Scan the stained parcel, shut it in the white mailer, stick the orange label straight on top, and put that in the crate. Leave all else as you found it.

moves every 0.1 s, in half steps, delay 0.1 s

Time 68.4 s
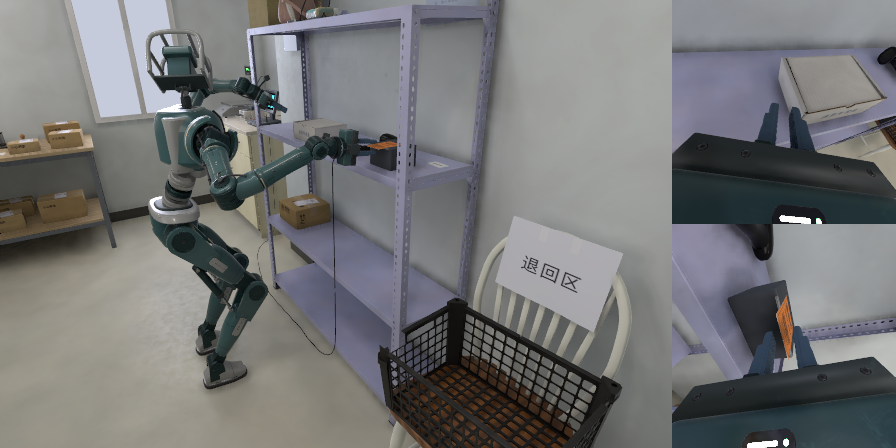C523 R530574589586512550510401506025e417594538 L440564741583554514514503401016e333539776

R500500500500500500474 L500500500500500500484
hold
hold
hold
hold
hold
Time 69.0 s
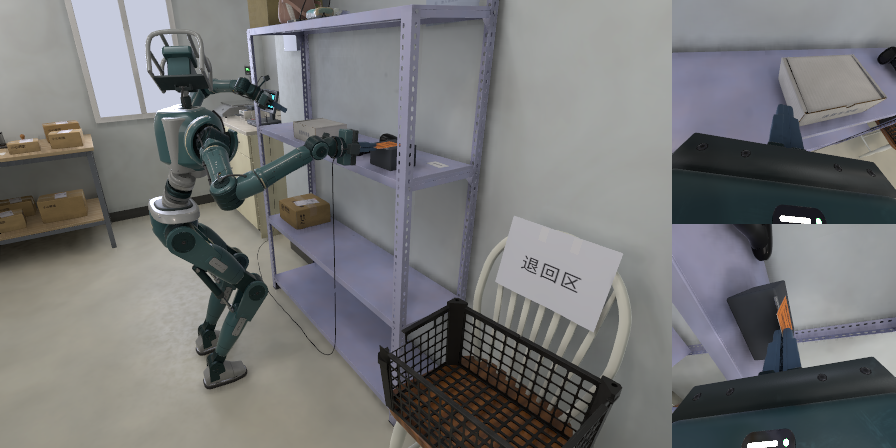C523 R530573589586511550510401506000e417594538 L440564741583554514514503401000e333539776

hold
hold
hold
hold
R495502497
R486496493
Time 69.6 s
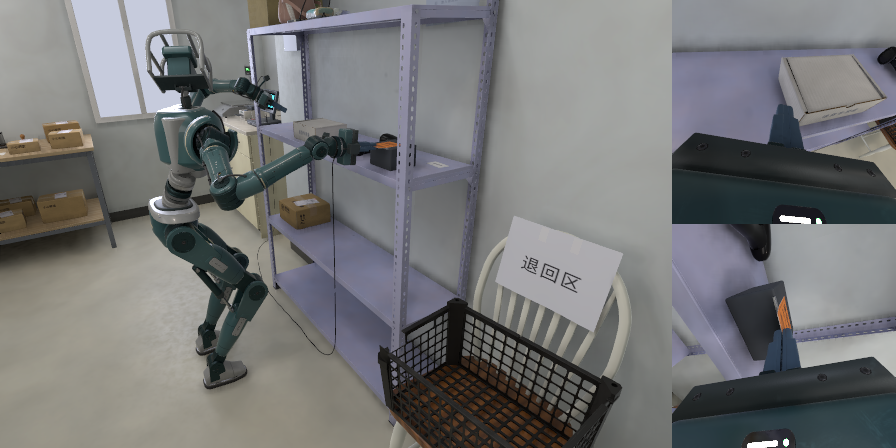C523 R530573589586511550509401505000e417594538 L440564741583554514514503401000e333539776

R476488486
R468480483499500502500
R469468481
R470452484e496508500
R466442488
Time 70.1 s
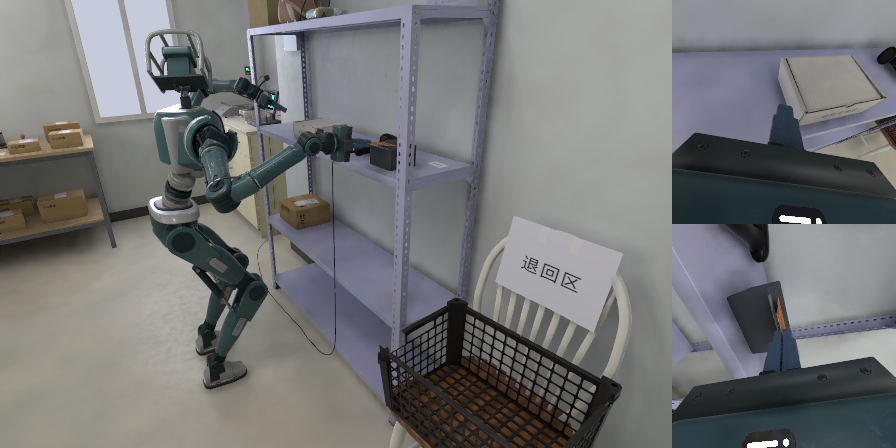C523 R524569586586512550511401506000e414596537 L440564740583554514514503401000e333539776

R462440500
R463452527499498502500
R467472560498498504500e512484499
R470488583497500505500e516480499
R471494595498500504500e523476502
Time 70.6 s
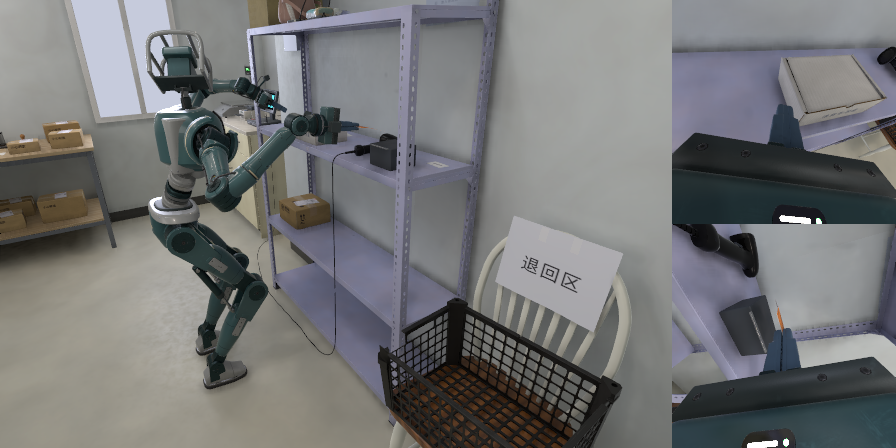C523 R515556590585514550512401507000e415594537 L440563740583554514514503401000e333540775

R471500599498500504500
R471498599498500504500
R471500599497498505500
R469500598497498505500
R469500598497500505500
